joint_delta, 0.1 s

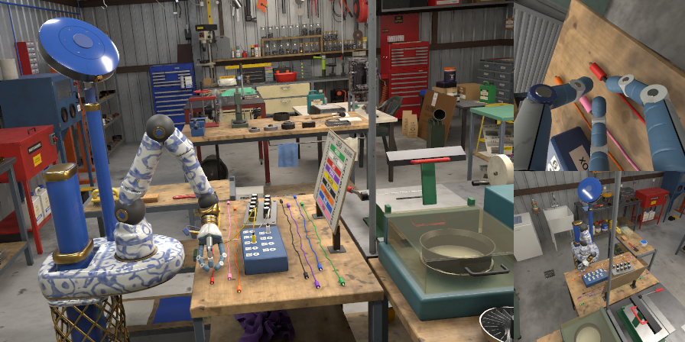R joints 21 22 25 142 -78 60 -20, 348 -178 942, 1 -75 -67, 1 67 -75, 19, tips 0 -17 147, 15 9 147, -16 9 147. Torso joints 542. Base. Camera 471 -1662 1685, 3 96 -27, 100 -6 -7

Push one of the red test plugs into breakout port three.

R505516486502473497514501t500500499i501500500m500500500
